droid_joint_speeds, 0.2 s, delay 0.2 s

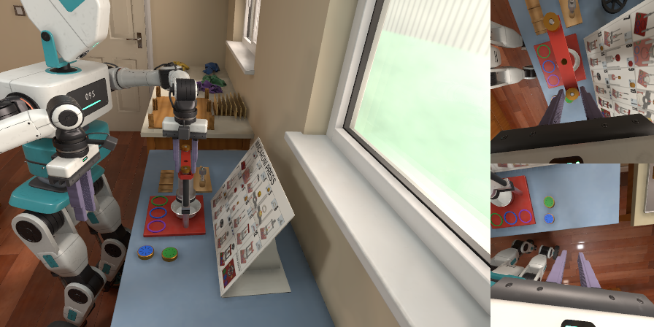R joints 105 79 -85 122 -76 106 41, 340 -350 268, 0 0 -100, 8 -100 0, 29. L joints 100 -5 -85 59 -83 98 168, 497 -64 261, 0 0 -100, 97 23 0, 40. Torso joints 374. Base. Camera 798 -891 786, -11 86 -49, 98 18 9

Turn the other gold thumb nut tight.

[0.00, 0.00, 0.00, 0.00, 0.00, 0.00, 0.00, 0.78, 0.00, 0.00, 0.00, 0.00, 0.00, 0.00, -0.17, 0.82, 0.000, 0.000, 0.000, 0.00]
